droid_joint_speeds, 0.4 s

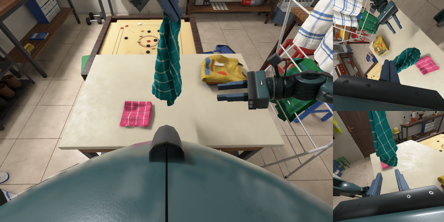R joints 75 74 -100 110 -20 34 -97, 428 -174 990, 23 90 -37, 97 -24 0, 36. L joints 114 30 -88 104 103 -65 108, 456 -17 1206, 30 -49 -82, -42 70 -58, 2. Torso joints 436. Base. Head 0 55. Camera 101 0 1353, 57 0 -82, 0 -100 0

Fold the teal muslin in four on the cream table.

[0.00, 0.00, 0.00, 0.00, 0.00, 0.00, 0.00, 0.67, 0.00, 0.00, 0.00, 0.00, 0.00, 0.00, 0.00, 1.00, 0.000, 0.000, 0.000, 0.000, 0.00, 0.00]
